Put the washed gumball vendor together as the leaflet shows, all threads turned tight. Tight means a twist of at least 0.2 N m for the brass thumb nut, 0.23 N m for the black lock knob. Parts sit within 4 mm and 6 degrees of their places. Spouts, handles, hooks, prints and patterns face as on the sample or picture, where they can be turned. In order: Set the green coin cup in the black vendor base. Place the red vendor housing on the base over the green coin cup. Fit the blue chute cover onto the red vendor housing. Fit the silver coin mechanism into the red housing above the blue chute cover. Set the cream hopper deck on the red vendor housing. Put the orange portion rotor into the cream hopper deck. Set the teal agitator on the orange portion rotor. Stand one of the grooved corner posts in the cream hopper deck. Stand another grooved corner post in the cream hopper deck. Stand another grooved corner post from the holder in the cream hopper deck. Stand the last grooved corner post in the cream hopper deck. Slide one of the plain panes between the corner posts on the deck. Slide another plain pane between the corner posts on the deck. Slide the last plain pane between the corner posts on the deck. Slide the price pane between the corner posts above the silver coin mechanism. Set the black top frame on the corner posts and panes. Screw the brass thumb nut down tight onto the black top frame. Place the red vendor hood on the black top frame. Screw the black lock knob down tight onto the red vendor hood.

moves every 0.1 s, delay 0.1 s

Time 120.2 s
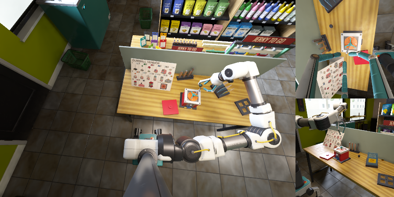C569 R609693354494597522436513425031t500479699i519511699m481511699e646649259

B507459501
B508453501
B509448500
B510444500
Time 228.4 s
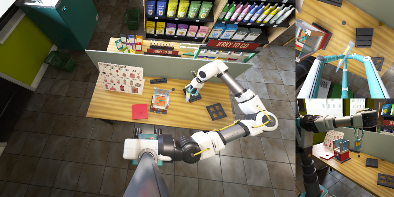C569 R584706346501600500599499488000t500494699i504504699m496504699e638640277

R446452482500461501500
R446453482500460500500e483475524
R445454481500460500500e479471525
R444455481499459500500
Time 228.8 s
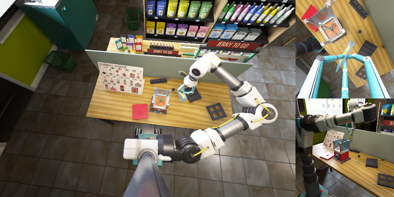C569 R565689340500600501593500537000t500494699i504504699m496504699e632632286

R444460481499459500500
R446474482499461500500
R449491483500463500500
R453511484500466501500e479498525
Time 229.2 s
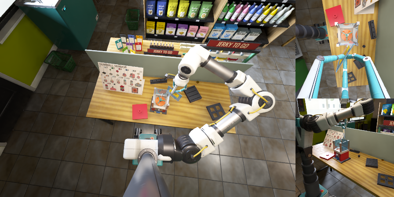C569 R545675334501600500563499578000t500494699i504504699m496504699e623622298

R458525485499469501500e482504523
R468530488499476501500e487509519
R477527492500483501500e493510513
R486520495500490501500
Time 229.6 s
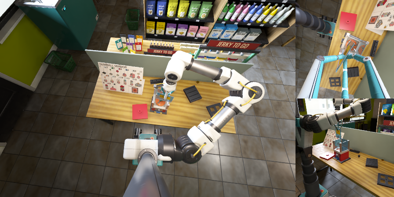C569 R532681329501600500531500595000t500494699i504504699m496504699e614621307

R492514496500495500500
R496508497
R498504499
hold
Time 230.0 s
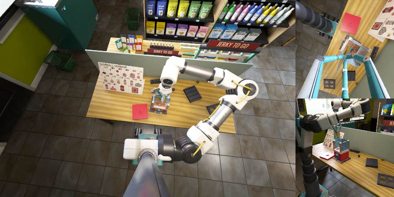C569 R527688328500600500519500598000t500494699i504504699m496504699e613623310

hold
hold
R499500498
R499501498
R499503498500500499500
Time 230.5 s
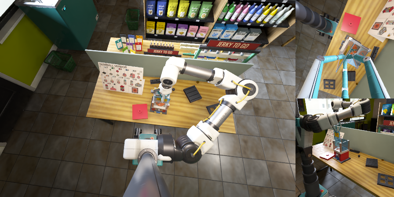C569 R527689328500600500519500598000t500494699i504504699m496504699e613624310

R499505499
R499506499
R499506499
R499506499
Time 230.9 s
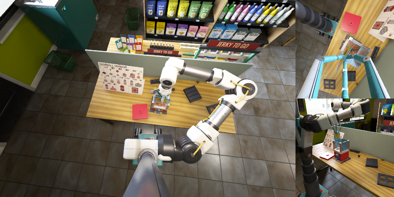C569 R527691328501600500519500598000t500494699i504504699m496504699e613624311

R499505499
R498504499
hold
hold
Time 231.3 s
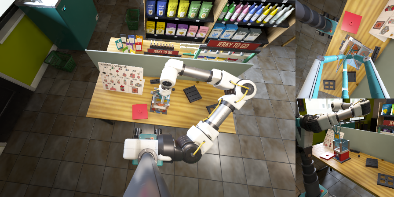C569 R527693328501600500519500598000t500494699i504504699m496504699e613625311

hold
R499506498
R498513498
R498520498
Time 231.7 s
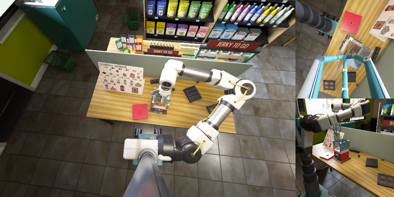C569 R527694328501600500519500598000t500494699i504504699m496504699e613626312

R499524499
R499526499e505512500
R499527499e505512500
R499527499e503513501
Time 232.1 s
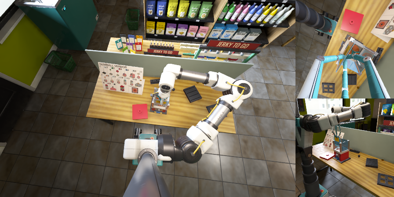C569 R527703327501600500519500598000t500494699i504504699m496504699e613630313

R499526499e503513501
R499525499
R499523499
R499520498
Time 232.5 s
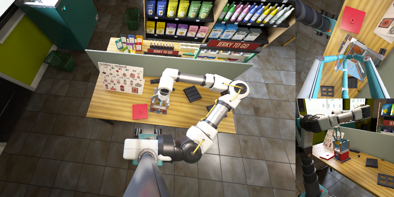C569 R527712328501600500519500598000t500494699i504504699m496504699e613634314

R498516499
R498511499500501500500
R499509499
R499505499
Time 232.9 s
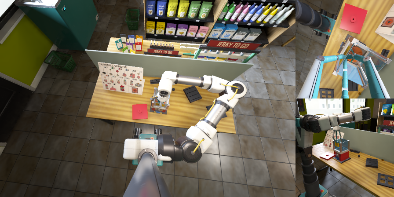C569 R527720327501600500520500598000t500494699i504504699m496504699e613637315

hold
R499500499
hold
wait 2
Rt500514495i484490492m517490492
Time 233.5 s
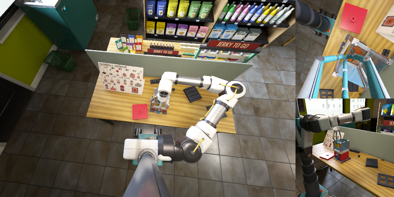C569 R527721327501600499520500598000t500494699i504504699m496504699e613638315

Rt500500501i500500501m500500501
Rt500499500i501500500m499500500
Rt500499500i501500500m499500500
Rt500499499i501500499m499500499
Rt500498499i502501499m498501499
Rt500491500i508504500m492504500
Rt500485500i514507500m487506500
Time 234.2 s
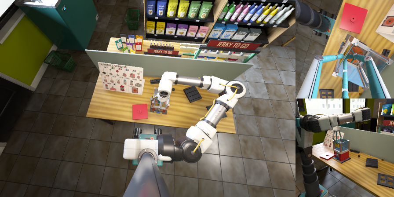C569 R527721328501600499520500598006t500490699i507506698m493506699e613638315

Rt500482501i517508501m484508501
Rt500484500i516508500m484508500
Rt500491500
Ri505503500
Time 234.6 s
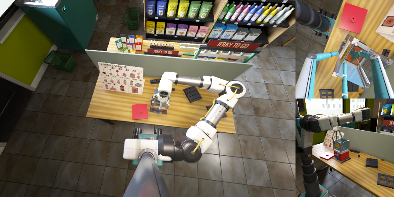C569 R527721328501600499520500598049t500468699i526515699m474515699e613638315

hold
hold
hold
hold
R499493499
